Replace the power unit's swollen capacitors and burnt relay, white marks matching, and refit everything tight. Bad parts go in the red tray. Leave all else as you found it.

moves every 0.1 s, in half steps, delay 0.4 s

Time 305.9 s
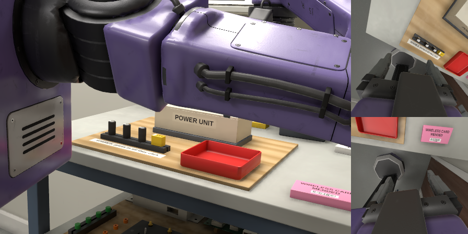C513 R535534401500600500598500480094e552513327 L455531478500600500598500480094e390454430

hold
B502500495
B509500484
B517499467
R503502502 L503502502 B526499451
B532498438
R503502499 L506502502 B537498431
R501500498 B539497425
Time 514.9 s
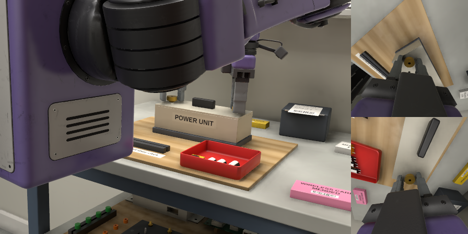C513 R539549488500600500491500600037e549485406 L499549512499600499592501539037e436456473

R500500500500410500500 L500500500500410500500
R500500500500454500500 L498500499500454500500
hold
hold
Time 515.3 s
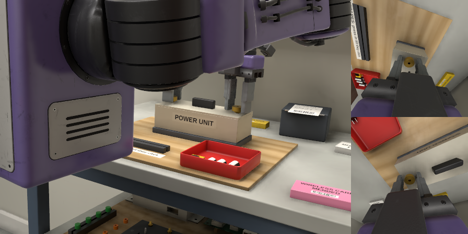C513 R539549488500600500421500561037e551492405 L499550512500600499534501594037e442455466

hold
R500500500500546500485 L501500498500546500484
R500500500500592500500e497478498 L501500498500592500500
R498500499500628500500 L500500500500628500500
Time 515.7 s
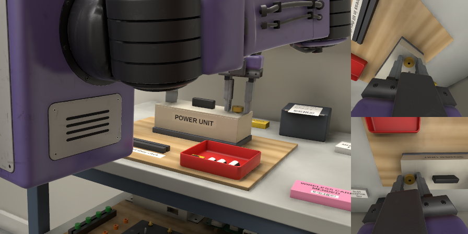C513 R539549488500600500406500535037e552494405 L499550512500600499504501600037e444455463

R500500500500634500500e494470498 L500500500500636500500
R500500500500636500494 L500500500500636500500
R500500500500636500500e490468500 L500500500500636500500
R500498500500636500500 L500500500498636499500
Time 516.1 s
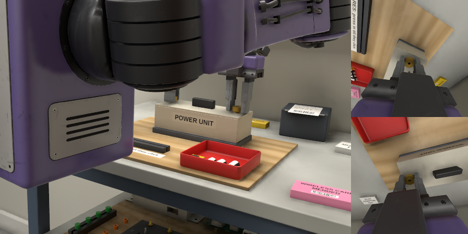C513 R539550488500600500429500571027e551491405 L499550512500600500545501589027e442455466

R501498498500636500500e487468501 L498500499498636499500e461512549
R501498498500636500500 L498500499500636500500
R499498497498638499500e484468501 L498500499500636500500
R499498497498638499500 L498500499500636500500
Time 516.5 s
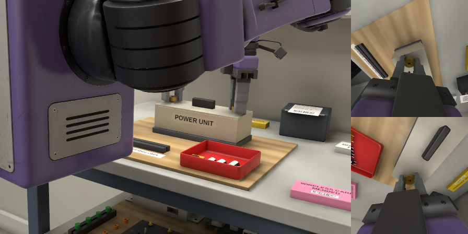C513 R539550488500600500504500600027e549485406 L499550512500600500596500527027e436456473

R499498497498636499500 L498500499499636502500e468526546
R499498497498636499500 L498500499499636502500
R499498497498636499500e475468507 L498500499499636502500
R499498497500636500500 L498498499500636500500
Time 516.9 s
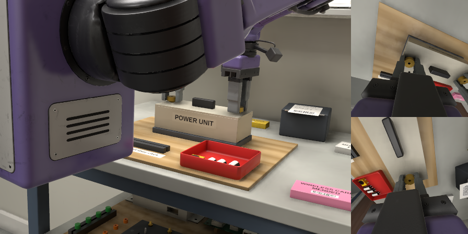C513 R539550489500600501569500572027e548481406 L500550512500600501590500457027e432457479

R499498497500636500500 L497498501500636500500
R498498496500636500500e468468507 L497498501500636500500e473538535
R498498496498636499500 L497498501500638500500
R498498496498636499500 L497498501500636500500
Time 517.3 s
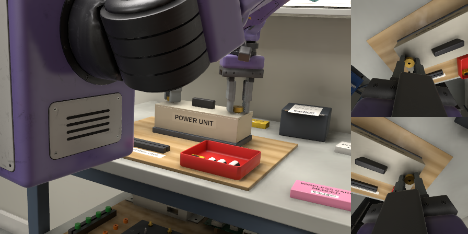C513 R539550489500600500599500488027e543473407 L500550512500600500519501402027e425463488

R498498496498636499500e463474511 L497498501500636500500e481540528
R498498496500636500500 L497498501500636500500
R497498498500636500500 L499498502500636500500
R497498498500636500500 L499498502500636500500e487540523
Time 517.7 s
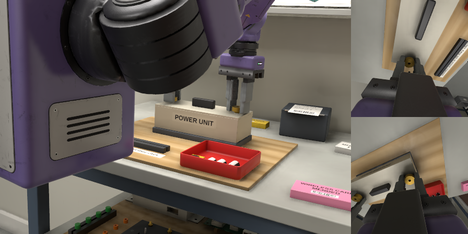C513 R539550489500600500566500425027e538469408 L500550512500600500449500414027e422468492

R497498498500636500500 L499498502500636500500
R497498498500636500500e459484513 L499498502500636500500
R497498498498630499500 L499498502501630498500
R498498499498590499500 L499498502501590498500
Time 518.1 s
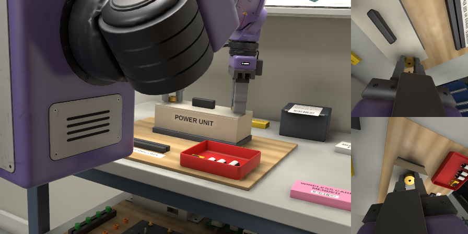C513 R539550488500600500480500402027e530464411 L499550512500600500401500489027e418476498

R498498499498546499500 L499498502501546498500
hold
R498498499500502500500
L502498501500500500500
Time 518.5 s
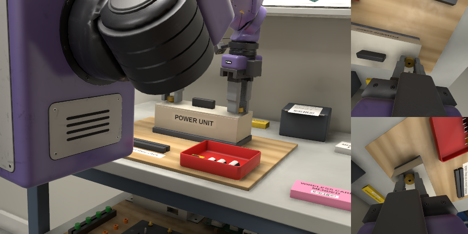C513 R539550488500600500418500443027e523461413 L499550512500600500420500561027e417482500

hold
hold
L500500500500500500500
hold
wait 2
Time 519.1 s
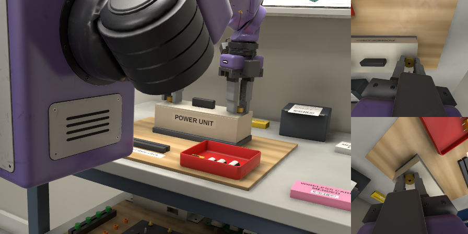C513 R539550488500600500415500448027e522461413 L499550512500600500425500566027e417483501

L500500500500500500500
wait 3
R498498499500492500510 L500500500500490500510
R498498499500454500500 L500498500500450500500
R498498499500410500500 L501498498500406500500
R500500500500376500500 L501498498500374500500e509464484
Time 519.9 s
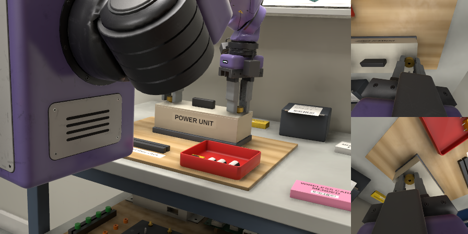C513 R539550488500600500415500448027e522461413 L499550512500600500425500566027e417483501

R501500498500366500500 L501498498500366500500
R500500500499364502500e548520487 L500500500500364500500e510466482
R500500500500364500500 L500500500500364500500
R500500500500364500500 L500500500500364500500
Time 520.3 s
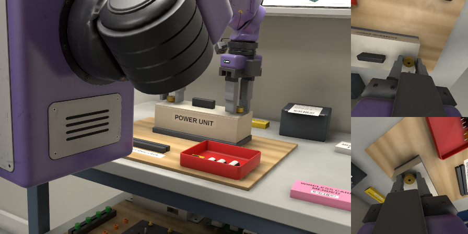C513 R539550488500600500429500430037e524461412 L499550512500600500411500546037e417480500

R500500500500364500500e540526489 L500500500500364500500e518462474
R500500500500364500500 L500498500500364500500
R500500500500364500500 L500498500500364500500
R500500500500364500500e536530491 L500498500500364500500e523466470
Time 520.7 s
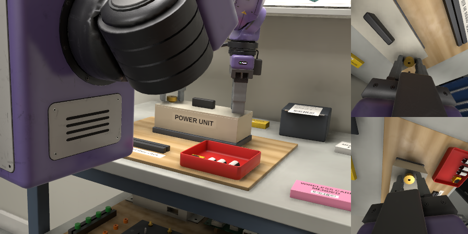C513 R539550488500600500513500401037e533465410 L499550512500600500410500457037e420472495

R498500499500364500500 L500498500500364500500
R500500500500364500500 L500500500500364500500
R500500500500364500500e529534493 L500500500500364500500
R500500500500364500500 L500500500500364500500
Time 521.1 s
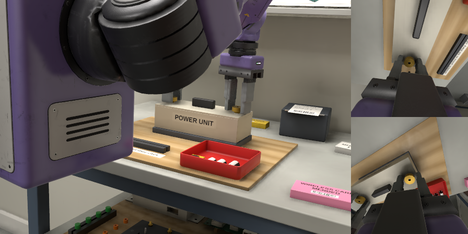C513 R539550488500600500575500434037e538469408 L499550512500600500460500408037e423467491

R501500498500364500500 L500498500500364500500e528478463
R500500500500364500500 L500498500500364500500
R500502500500364500500e521538495 L498500499500364500500
R500500500500364500500 L498500499500364500500
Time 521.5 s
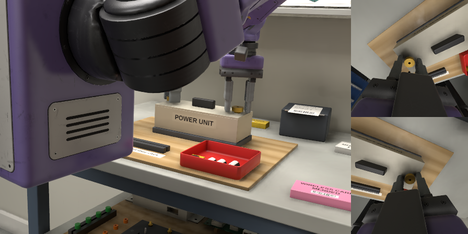C513 R539550488500600500598500521037e545476406 L499550512500600500550500413037e429460483

R500502500500364500500 L498500499500364500500
R500500500500364500500e515536496 L500498500500364500500
R500500500500364500500 L500498500500364500500
R500500500500364500500 L500500500500364500500e528494463
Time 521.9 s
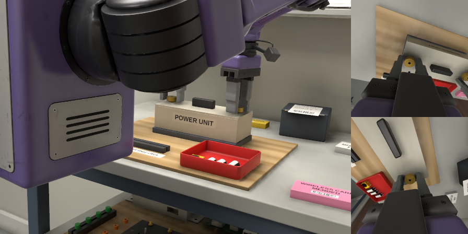C513 R539550488500600500551500586037e548482406 L499550512500600500598500478037e434457476

R500500500500364500500 L500500500500364500500
R498500499500364500500e509536497 L500500500500364500500
R498500499502370501500 L500500500500372500500
R500500500502408501500 L500500500501410498500
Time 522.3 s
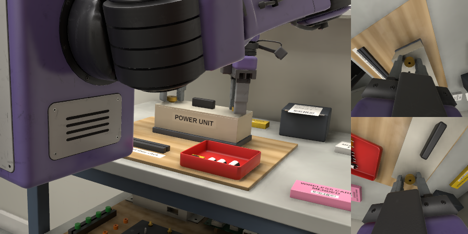C513 R539550488500600500471500596037e550488405 L499549512500600499582501557037e440455469

L500500500500454500500
hold
R497500501 L500500500
hold
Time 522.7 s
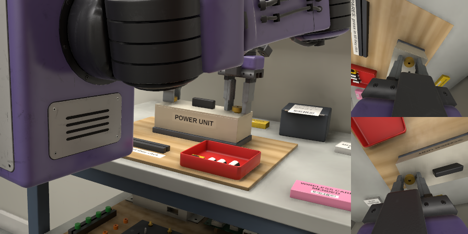C513 R539550488500600500415500553037e552493405 L499550512500600499525501597037e443455464

hold
hold
hold
L498500499
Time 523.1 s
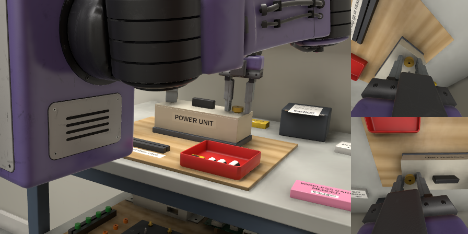C513 R539550488499600500406500535037e552494405 L499550512500600499504501600037e444455462

hold
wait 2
R500500500500546500485 L501498498500546500485
R500500500500592500500e497482501 L500500500500592500500
R500500500498626499500 L500500500500626500500
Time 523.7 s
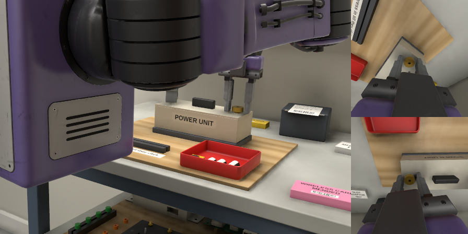C513 R539550488499600500406499535037e552494405 L499550512500600499505501600037e444455462

R500498500498634499500 L497500501500634500500
R500498500500636500500e491464499 L500498500500636500500
R500498500500638500496 L500500500500636500500
R501498498500636500500e489470502 L500500500500636500500e464508545
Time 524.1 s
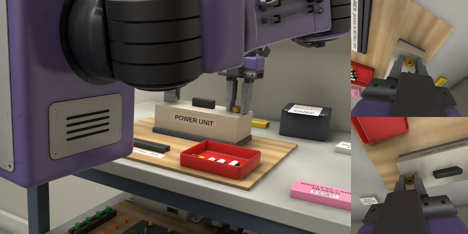C513 R539550488499600500429500571026e551491405 L499550512500600499546501589037e442455465

R501498498498636499500 L500500500500636500500
R501498498498636499500e485470504 L500500500498636499494
R501498498498638499500 L500500500498636499500
R501498498498638499500 L500500500500636500500
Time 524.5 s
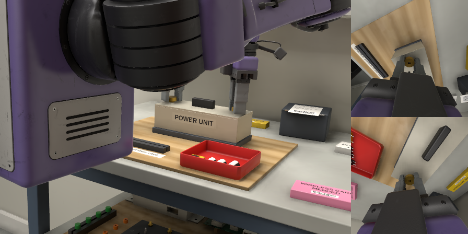C513 R539550488499600500504500600025e550485405 L499550512499600500596501527027e437455472

R502498497498636499500e478464504 L500500500500636500500e468524543
R501498496498636499500 L500500500500636500500
R501498496498636499500 L500500500500636500500
R501498496498636499500e474468506 L500500500500636500500
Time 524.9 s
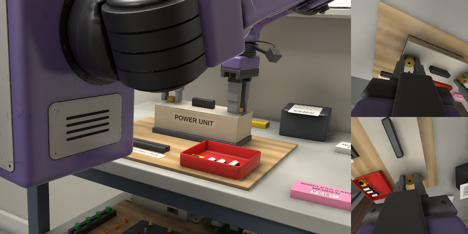C513 R539550489500600501576500565025e547479406 L499550512500600500585500447027e431458480

R501498496500636500500 L500500500500636500500e473536539
R498498496500636500500 L500498500500636500500
R498498496499636502500 L500498500500636500500
R498498496499636502500 L500498500500636500500
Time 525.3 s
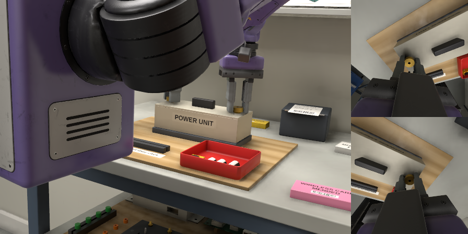C513 R539550489500600501599500488025e542473407 L499550512500600500519500402027e426463487

R498498496499636502500e463474511 L500498500500636500500e479540530
R498498496498636499500 L500498500500636500500
R498498496498636499500 L500498500500636500500
R497498498498636499500e459480513 L500498500500636500500e486542524
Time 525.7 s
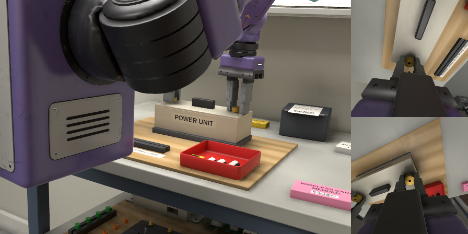C513 R539550489500600501558500419025e536468409 L499550512500600501441500420027e422469493

R497498498500636500500 L500498500500636500500
R497498498500636500500 L500498500500638500500
R498498499500630500500 L500498500500630500500
R498498499500592500500 L500498500500592500500
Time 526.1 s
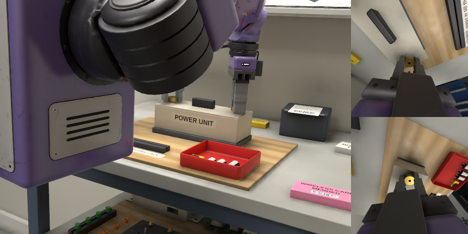C513 R539550488500600500480500402025e529464411 L499550512500600500401500489027e419476497

hold
hold
hold
hold
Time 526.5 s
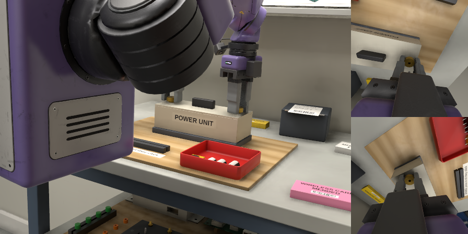C513 R539550488500600500418500443025e522461413 L499550512500600500420500561027e417481500

hold
hold
R497496501
hold
hold
L500500500500500500500
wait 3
R497496501500454500512 L500500500500452500510
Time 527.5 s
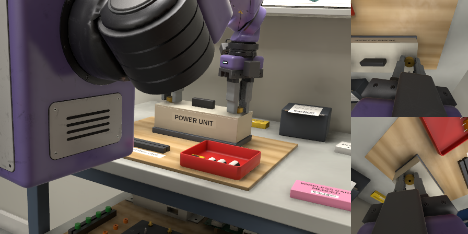C513 R539550488500600500415500448025e522461413 L499550512500600500425500566027e417482500

R497496501500408500500 L500498500500406500500
R498498499498374499500 L501498498500370500500e511464484
R501500498500366500500 L502498497500364500500
R501500498500364500500e548520487 L502500497500364500500
R501500498500364500500 L500500500500364500500
R500500500500364500500 L500500500500364500500
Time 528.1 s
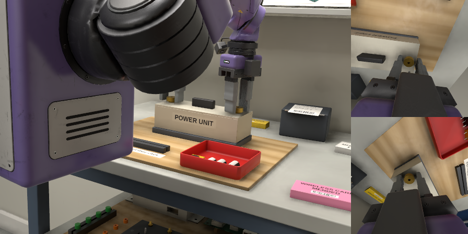C513 R539550488500600500436500423037e525462412 L499550512500600500407500538037e418478499

R500500500500364500500 L500500500500364500500e517464475
R500500500500364500500 L498498499500364500500
R500500500500364500500e538530490 L498500499500364500500
R500500500500364500500 L500500500500364500500
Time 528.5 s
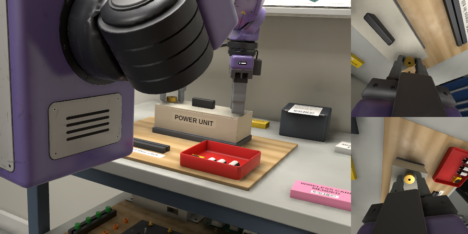C513 R539550488500600500513500401037e533465410 L499550512500600500410500457037e421471495

R500500500500364500500e537536492 L500500500500364500500
R500498500500364500500 L500498500500364500500
R500500500500364500500 L500498500500364500500e525472464
R500500500500364500500 L500500500500364500500
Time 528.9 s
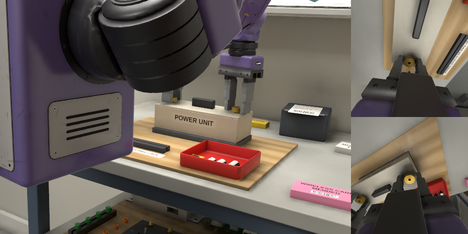C513 R539550488500600500575500434037e537468408 L499550512500600500460500408037e423466491

R500500500500364500500e526538494 L500500500500364500500
R500500500500364500500 L500500500500364500500
R501500498500364500500 L501500498500364500500
R500500500500364500500e518534495 L500500500500364500500e530484460
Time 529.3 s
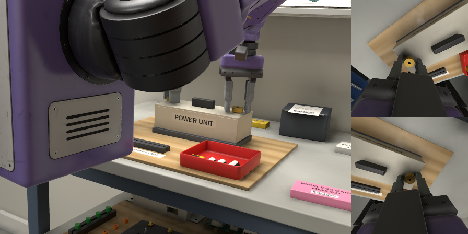C513 R539549488500600500599500511037e543474407 L499550512499600500541500409037e428461485

R498500499500364500500 L500498500500364500500
R497500501500364500500 L500498500500364500500
R500500500500364500500e513538499 L498500499500364500500
R500500500502364501500 L498500499500364500500
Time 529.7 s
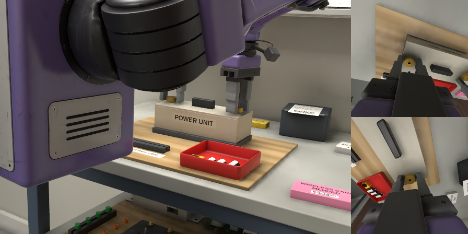C513 R539550488499600500559500580037e547480406 L499550512499600500595500468037e433457477

R501500498502364501500 L498500499500364500500
R500500500500364500500e508536498 L500500500502364501500
R500500500501370498500 L500500500502372501500
R500500500501410498500 L500500500500410500500
